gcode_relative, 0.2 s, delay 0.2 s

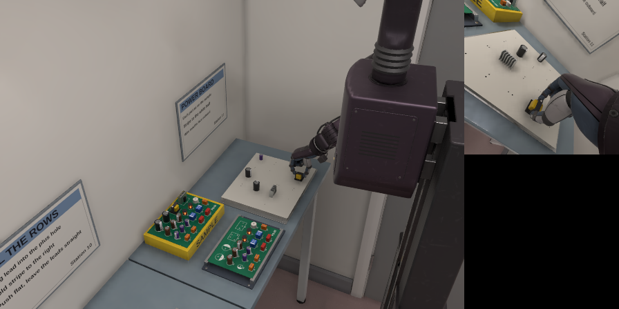R 267 -402 847, 0 0 -100, 99 -13 0, 13, tips 13 21 105, 13 57 105, 5 37 54, -8 33 49, -18 34 44. Base. Camera 63 790 1792, 29 -76 -59, -94 -33 -3

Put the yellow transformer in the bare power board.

G91 G1 X8.4 Y21.9 Z19.4 A0.0 B0.0 C8.5 S0.0
